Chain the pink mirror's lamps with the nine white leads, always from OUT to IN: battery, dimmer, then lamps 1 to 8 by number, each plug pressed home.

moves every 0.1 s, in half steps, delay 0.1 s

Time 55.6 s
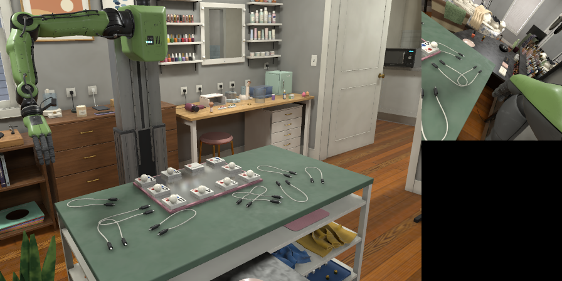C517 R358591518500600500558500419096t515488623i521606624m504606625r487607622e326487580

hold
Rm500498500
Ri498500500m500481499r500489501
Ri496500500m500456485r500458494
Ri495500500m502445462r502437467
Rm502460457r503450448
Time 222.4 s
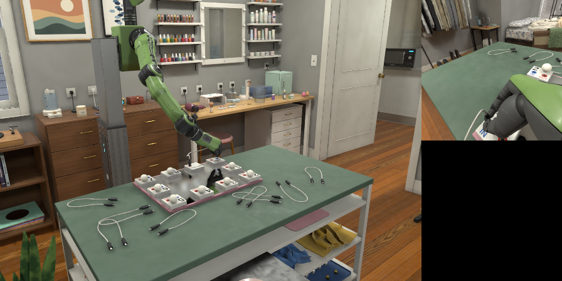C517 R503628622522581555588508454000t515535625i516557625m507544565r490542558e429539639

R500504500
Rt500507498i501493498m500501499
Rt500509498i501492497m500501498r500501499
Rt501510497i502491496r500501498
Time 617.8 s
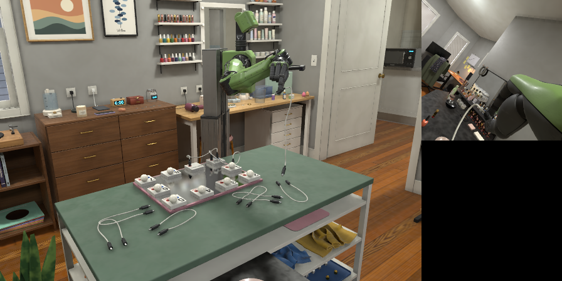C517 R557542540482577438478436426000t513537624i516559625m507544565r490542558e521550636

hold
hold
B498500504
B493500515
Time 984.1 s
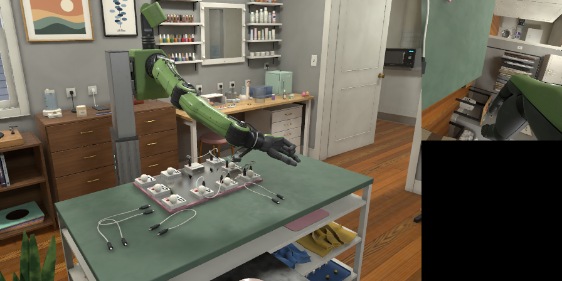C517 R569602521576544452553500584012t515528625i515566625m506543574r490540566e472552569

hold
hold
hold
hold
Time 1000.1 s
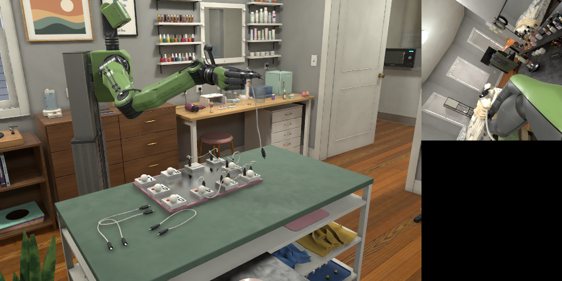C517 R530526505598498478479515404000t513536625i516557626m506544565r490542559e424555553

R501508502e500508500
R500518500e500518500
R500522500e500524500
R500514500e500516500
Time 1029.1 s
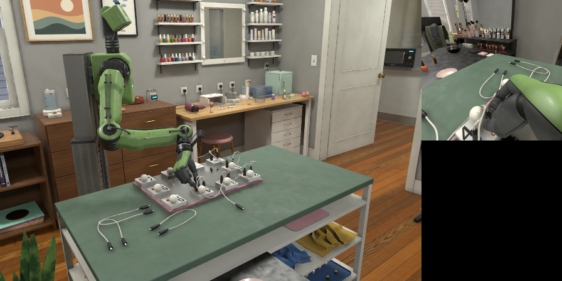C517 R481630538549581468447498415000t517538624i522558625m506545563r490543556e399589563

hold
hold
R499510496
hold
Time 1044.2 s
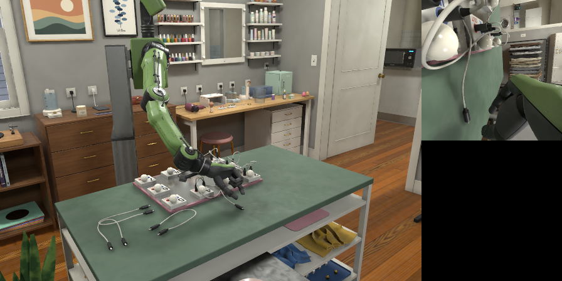C517 R519628514560565453566494575012t515527625i516566625m507543574r490540566e444555566

R501566504492520491500
R501570507492522494500
R504548505493514498500
R501524502496508498500
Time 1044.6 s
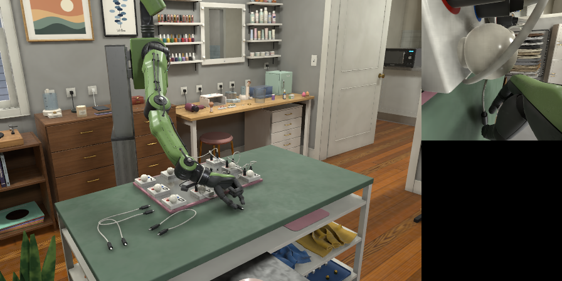C517 R519639515556561444574494567012t515527625i516566625m507543574r490540566e445564571

hold
Rt503505500i500497500
Rt503506500i500496500
hold
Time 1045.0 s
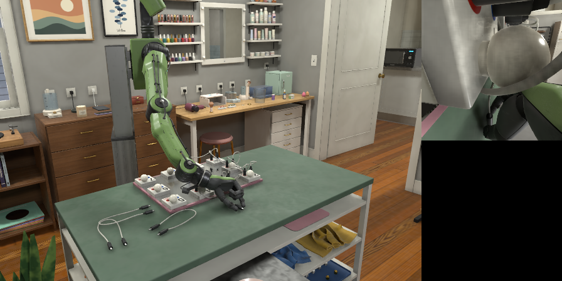C517 R520640515556559442575494566010t512529624i515566625m507543574r490540566e446566573

Rt503506500i500495500
Rt503506500i501494500
Rt503506500i501493500
Rt503506500i501492500
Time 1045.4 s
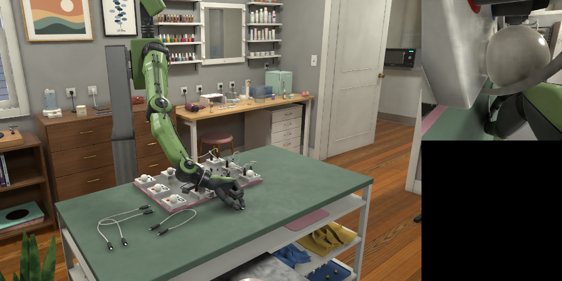C517 R520640515556559442575494566004t513535625i515563626m507543574r490540566e446566573

Rt502506500i501491499
Rt502503500
Rt503506498i502489497m500500499r500500499
Rt503511496i503485495m500500497r500500497
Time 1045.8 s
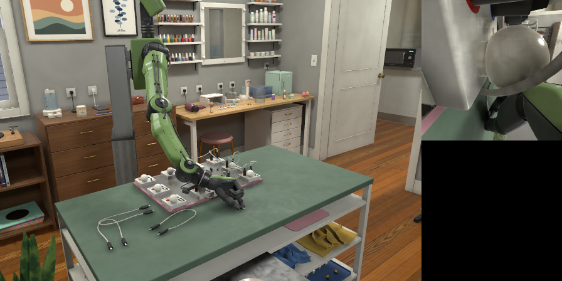C517 R520640515556559442575494566000t513537625i515561627m507543574r490540566e446566573

Rt503514494i503482493
Rm500500497r500500497
Rt502514495i503481494m500500497r500500497
Rm500500497
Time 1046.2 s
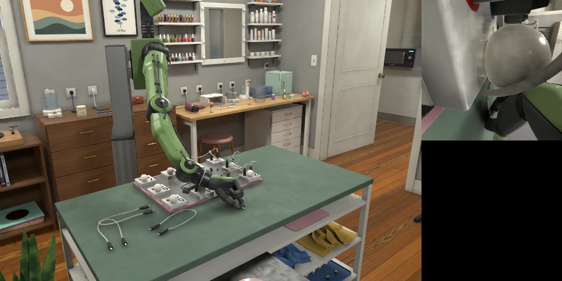C517 R520640515556559442575494566000t514539624i515560626m507544571r490541562e447566573

Rm500500497r500500497
hold
Rm500500497r500501497
hold
Rm500500497r500501498
hold
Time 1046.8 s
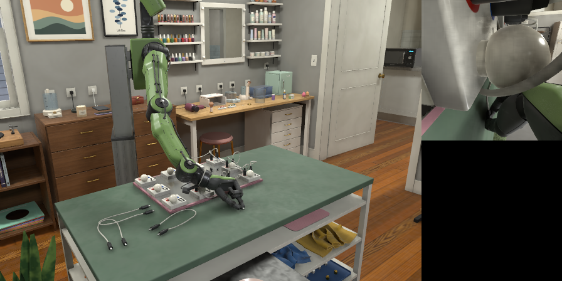C517 R520640515556559442575494566000t513539624i515560627m507544566r490541558e447566573

hold
R496502498500500503500t503514496m500501498r500501499
R496496498501498504500
R496486498503496503500
R497472497506492501500t503513496i503484495
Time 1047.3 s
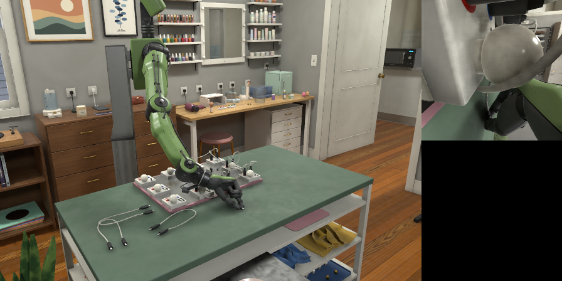C517 R520640515556560443574494567000t513537625i516558627m507545563r490543556e446566572

R499464498506490501500t502509497i502489496
R498470501506490501500t502508498i502491497m500500501r500500501
R501480502504492502500t502509497i501491497m500500502r500500502
R501490502t502510497
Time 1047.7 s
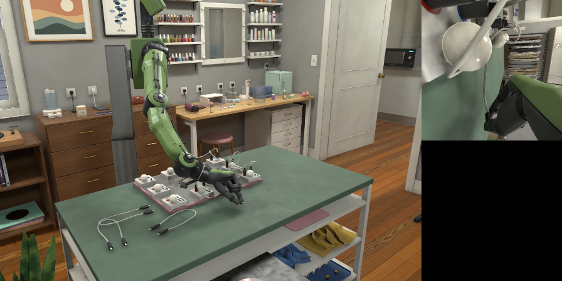C517 R519634515559562448570492571000t513536625i516558627m507545563r490543556e445561569

R500496500m500500502r500499501
hold
hold
R508494491492504509500
R514488483484508521500
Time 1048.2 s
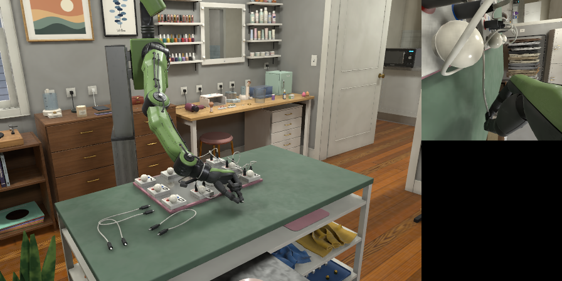C517 R520633515559563450569492572000t514537625i516558627m507545565r490542558e444560568

R518482485479508528500t502511497r500500501
R513482494479508528500t502510497
R513484500479510525500
R509486505478512523500
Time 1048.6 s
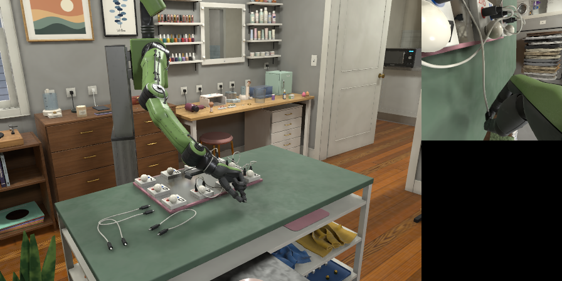C517 R522631511545565439573513567000t514537625i516559627m507545566r490542559e443550563

R508486509478512521500
R503486513477512519500t502510497
R498488517476512518500
R495486519476514515500
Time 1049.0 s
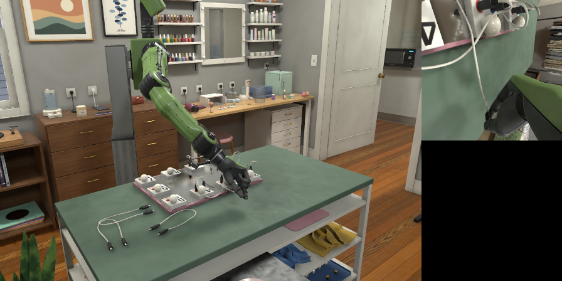C517 R523628512530560426574534558000t514537625i516559627m507545566r490542559e446539560

R493484519476516509500t502512497i502489497r500500499
R490482519477516506500t502513496i502487496m500500499r500501498
R485480520478518505500t502511496i502488496m500500498
R485478523478522502500t502509497i501490497m500500499
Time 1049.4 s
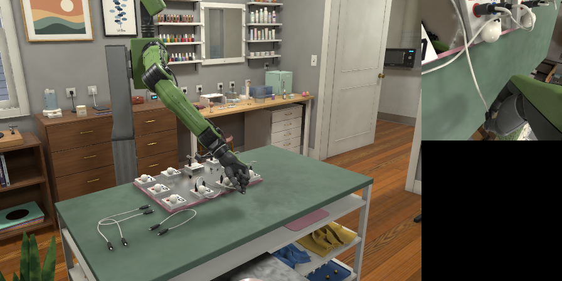C517 R521624516517548414576549542000t514537625i516559627m507545565r490542558e449533559

R485474526481524495500t502510497e527476501
R482472528482524491500t502512497i501489497
R478468526486528486500t502510497i501490497
R478470526489530481500r500500501
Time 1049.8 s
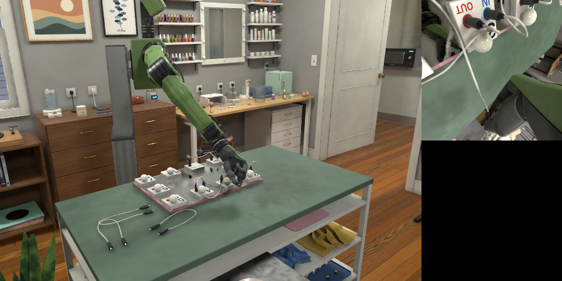C517 R518619520503536407582552523000t514537625i516559627m507545564r490543557e454528559

R480472527494530477500t502509497i502490497
R482476528498528473500t502511497i502489497
R483478527500526472500t502510497i502491497
R483482527503526472500i501491497m500500501r500499500
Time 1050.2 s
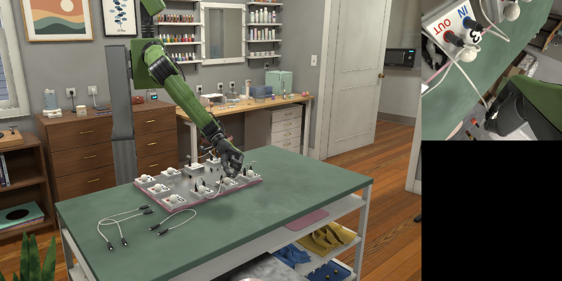C517 R513613526489532406592538502000t514537625i516559627m507545564r490543558e456526559

R482484528504526471500
R480484529506526469500
R480484529506524469500
R482484528506524469500i502490497r500500501
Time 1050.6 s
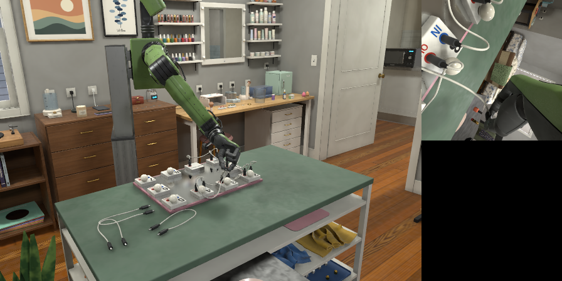C517 R509610532480538410597518486000t514537625i516559627m507545565r490542558e455527559

R483486530506522469500
R481488531509520470500i501490497m500499501
R481492531510520468500
R481494531513520469500
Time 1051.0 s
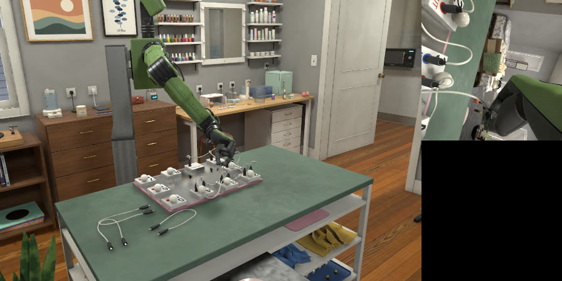C517 R506608538475547415596498471000t514537625i516559627m507545565r490542559e454528559

R481498531513520469500
R483498532513518469500
R483500532514518470500
R483500532514520470500
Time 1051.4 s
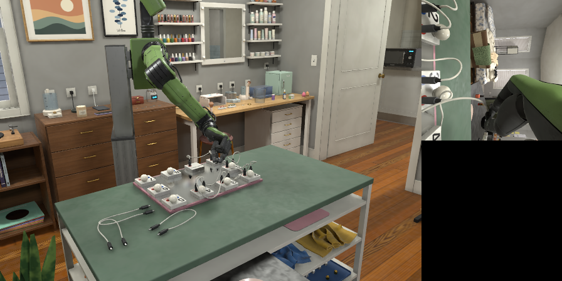C517 R502608545476560424588480457000t514537625i516559627m507544566r490542559e452530559

R483502530516520469500
R485502528516520469500
R485502526514518470500
R488502526514518470500
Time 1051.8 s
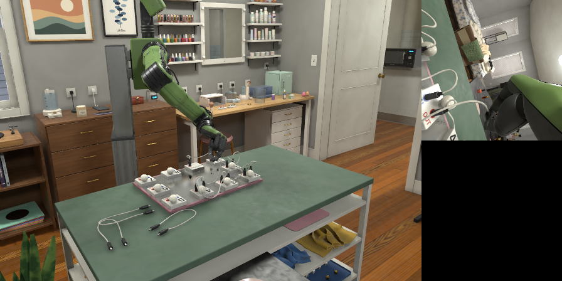C517 R499609552481573434575467443000t514537625i516559627m507544566r490542559e448533559

R491502523515518472500
R497504521517520470500
R501504520517520470500
R504504520516518469500
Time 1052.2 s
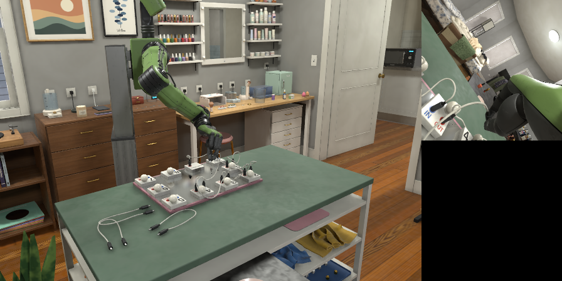C517 R498610557490582444558459430000t514537625i516559627m507544566r490542559e445536559

R507504518516516469500
R508506516516516469500
R511506517517518470500
R511506517517518470500
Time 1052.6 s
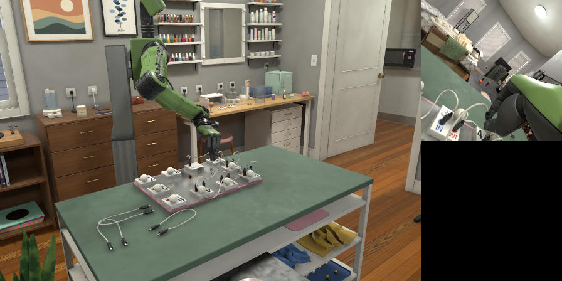C517 R499611561503589454540457419000t514537625i516559627m507544566r490542559e442540560

R510506515517518470500
R511506514517518470500
R511506514517520470500
R511506514517520470500
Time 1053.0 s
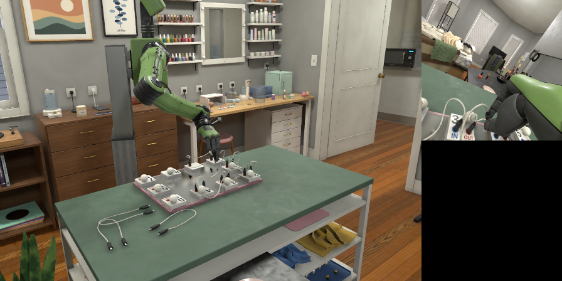C517 R502612565517592464519461410000t514537625i516559627m507544566r490542559e440545561

R510508515517520470500
R510508515517520470500
R511508514518520472500
R511506514518522472500
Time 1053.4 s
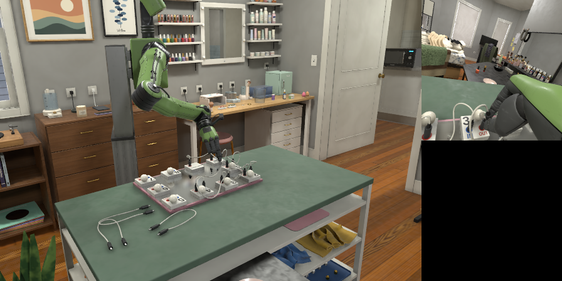C517 R505614568531591472499471404000t514537625i516559627m507544566r490542559e437550563

R511506514517522473500
R510508515517522473500
R510508515518522472500
R509508514517520473500
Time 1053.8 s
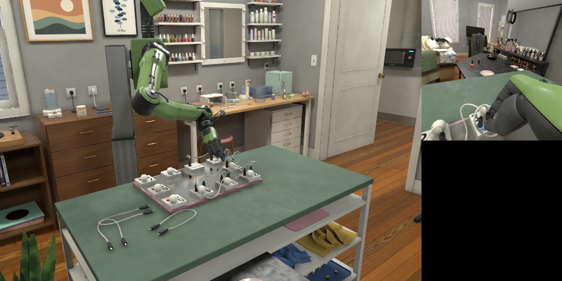C517 R508615571545586477479485403000t514537625i516559627m507544566r490542559e435556566

R505504509510512484500
hold
R501500502
R501500502500500500500
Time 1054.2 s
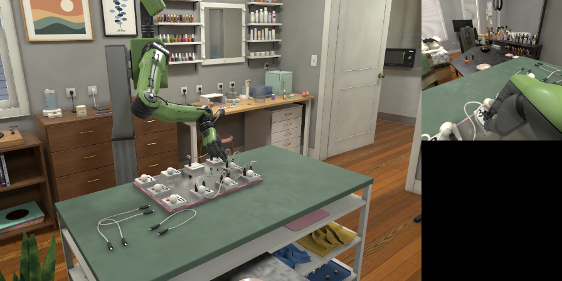C517 R510616573553582478469496405000t514537625i516559627m507544566r490542559e434559568

Rt502508498
hold
B497500491
B491500476
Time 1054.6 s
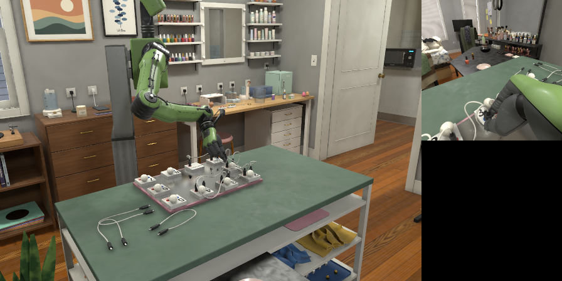C517 R510616573553582479469496405000t514537625i516559627m507544566r490542559e435559568

R496500498 B485501457
B480501443
B477501434
R497498500 B475502431
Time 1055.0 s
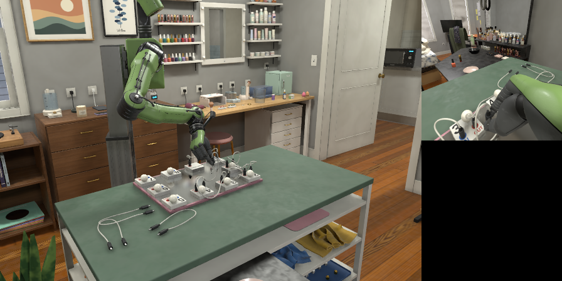C517 R493616562551582473459495409000t514537625i516559627m507544566r490542559e417559565

R498500501 B476502430
R498500501500502500500 B478501437
B481501449
R504498502 B486501463
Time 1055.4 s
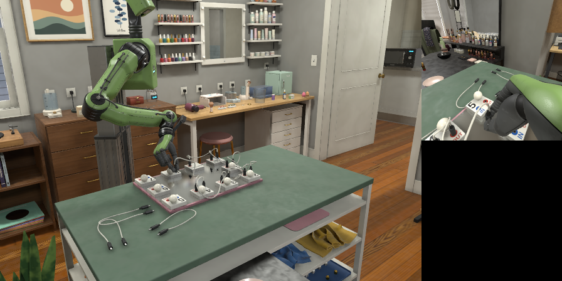C517 R458616547545582464442496419000t514537625i516559627m507544566r490542559e385559564

B493500481
hold
R508500501
hold
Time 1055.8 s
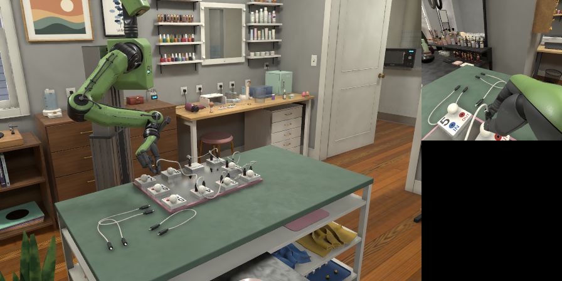C517 R445616543542582460436496423000t514537625i516559627m507544566r490542559e374559566

hold
R496500501500498500500
hold
hold
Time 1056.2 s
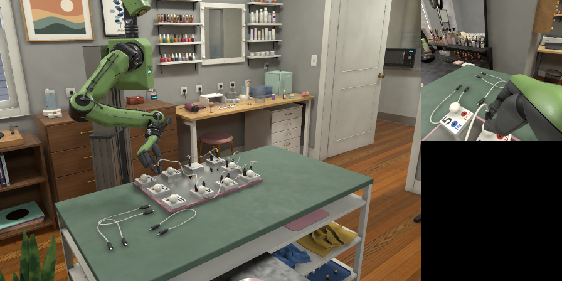C517 R446616543542582461436496423000t514537625i516559627m507544566r490542559e374560566

hold
R522488477496506501500
R543478451493512501500
R558474442493514498500
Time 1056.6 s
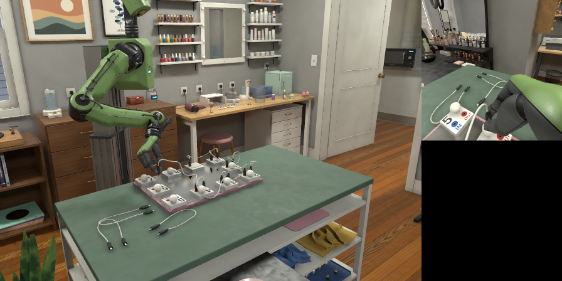C517 R447615542541582459436495424000t514537625i516559627m507544566r490542559e375560566

R559474443496514498500t502510497i502489497
R556476451499514498500
R549480459503514497500t502511497i502488496m500501499r500500499
R537486472503510497500t502512496i502487495m500501498r500501498
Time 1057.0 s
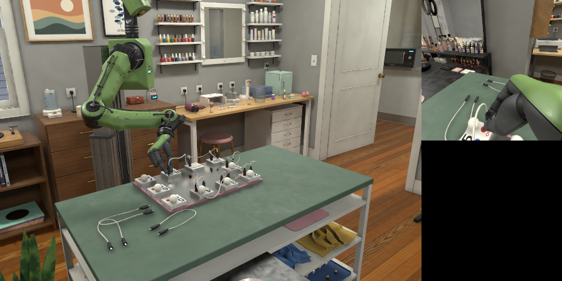C517 R459610530537580453428493431000t514537625i516558627m507544566r490542559e387568567

R524490482503506497500t502514496i502486495
R511496491t502510497i501490497
Rt502509497i501491497
Rm500500501r500499501
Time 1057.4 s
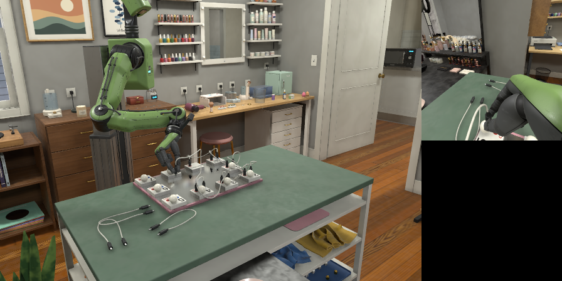C517 R465609525536581453424496435000t514537625i516558626m507545564r490543557e394571568

hold
hold
R500510500e500510500
R500526500e500526500
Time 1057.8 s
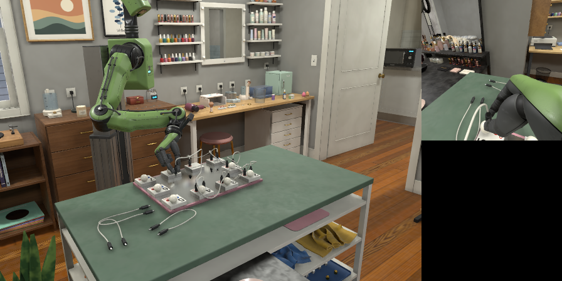C517 R465609525536581453424496435000t514536625i516558626m507545565r490542558e393571568

R500540500e500540500
R500542500e500544500
R501534502e502538499
Re502522499
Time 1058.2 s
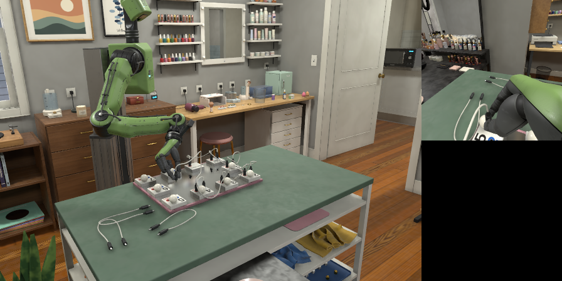C517 R464616525536581453424496435000t514536625i516558626m507545565r490542558e393577568

hold
R500498500
hold
hold
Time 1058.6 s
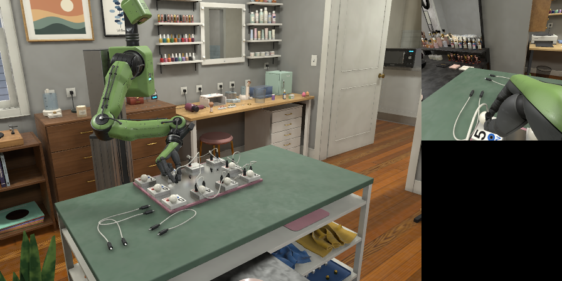C517 R465618525536581453425496435000t514536625i516558626m507545565r490542558e394580568

R496524498501496502500
R495544497504492502500
R495550497504484502500
R496540498501478502500
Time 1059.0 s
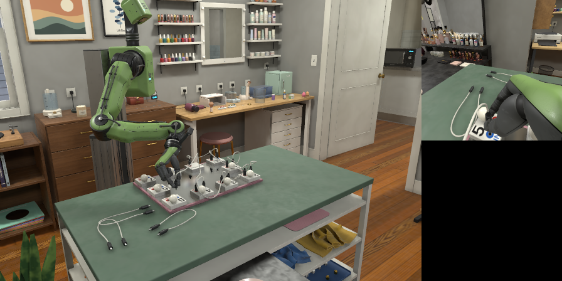C517 R464623525537582456427497432000t514536625i516558626m507545565r490542558e392580569

R497530500500478500500
R500520500500482500500m499499501r500500501
hold
R501504502
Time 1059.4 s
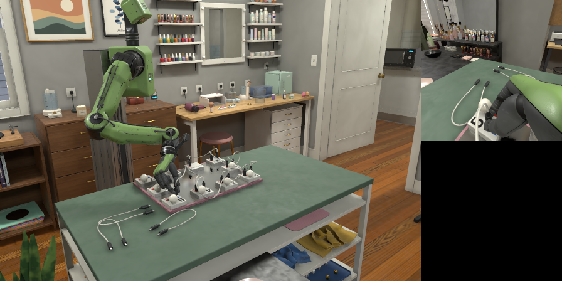C517 R464629525543582462437497422000t514536625i516558626m506544566r490542558e387579568

hold
hold
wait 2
R501500502500498500500
R501502502
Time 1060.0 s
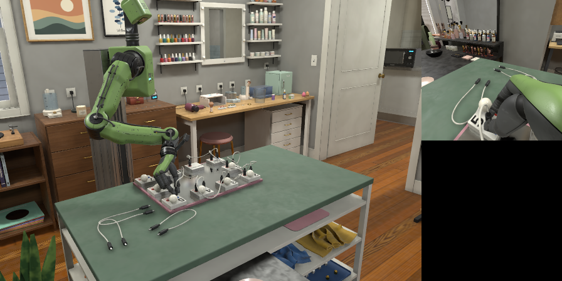C517 R464629525543582463438497422000t514536625i516558626m506544566r490542559e387579568

R498502501500496500500
R498504501500496500500
R500504500500494500500t502509498i501492498
hold
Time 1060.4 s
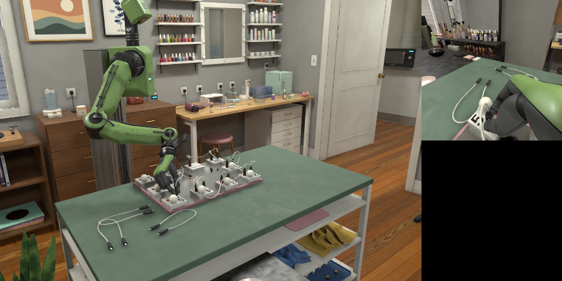C517 R464630525544582464440497420000t514536625i516558626m506544566r490542559e386578568

Rt502510498i502491498
Rt501510497i502489497
Rt501511497i502488496m500500499r500500499
Rt501512496i501486495m500501498r500501498
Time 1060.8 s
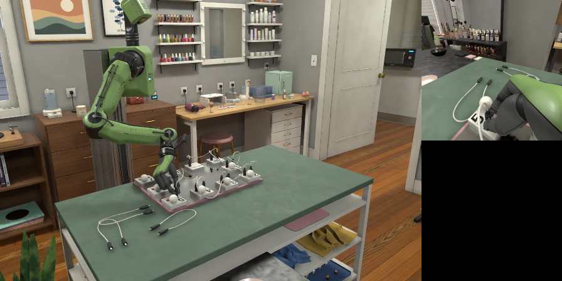C517 R464630525544582464441497419000t515537625i516559627m506544566r490542559e386578568

Rt502514496i502486495
Rt502515495i503485495m500501498
Rr500500499
R500502500t502514495i502486495
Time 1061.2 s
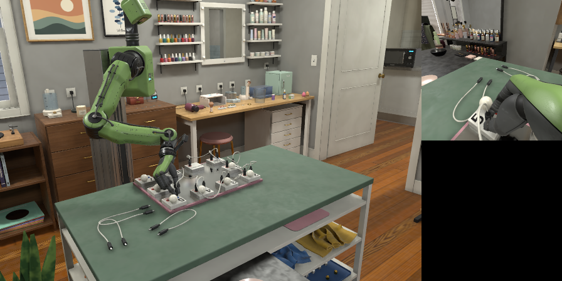C517 R464630525544582464441497419000t514537625i516558626m506545564r490543557e386578568

R499504498500498500500t501510497i500489497
R499504498500496500500i500490497r500500501
R500506497500496500500t501511497i501488496m500499501
R502506499500496500500t502512496i502487495
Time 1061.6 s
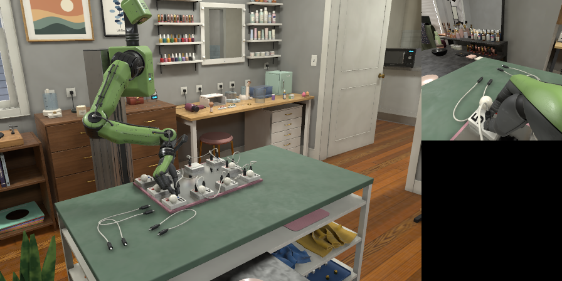C517 R464630525545582465442497419000t514537625i516558627m506545563r490543556e385577568

Rt502514496i503486495m501500500r500500499
Rt502515495i503485495
Rt502516494i503484494m500501499
R499504498
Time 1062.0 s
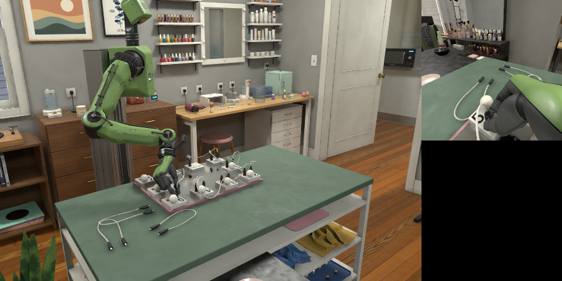C517 R464630525545582466443497418000t515537625i517558626m507545564r490543556e385577568

hold
Rt502516495i501484494m500500499
hold
hold
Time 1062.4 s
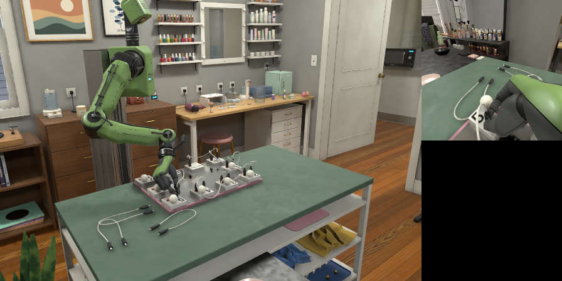C517 R464631525546582466443497418000t515537625i518558626m506545563r490543556e385577568

R500504497500498500500
R499506496t503518494i502483494
R497508497500496500500
R497510497500496500500i502482493
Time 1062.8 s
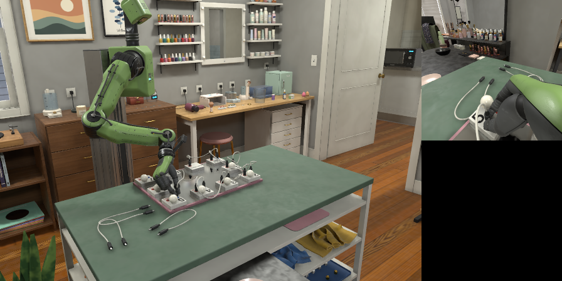C517 R464631525546582466444497417000t515537625i517558626m506545562r490543556e384577568

Rt502518494
hold
hold
R499508498500496503500
